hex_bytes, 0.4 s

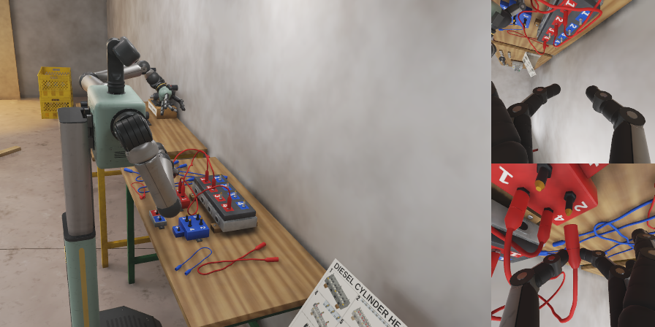R -302 889 1914, 19 79 58, -98 10 18, 10, tips 0 -14 143, 23 82 144, 0 14 146, -23 82 143. L -298 593 2121, 69 54 -49, 58 0 82, 34, tips 0 27 145, 23 -103 129, 0 -25 147, -23 -103 129. Base. Camera 1026, 3 38 92, 100 -9 0

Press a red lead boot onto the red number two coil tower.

8567FE77879456089EFFF8008008008008008008008008008007F28087FD800804800800800BAF800800800800800800800800800800800800800800800
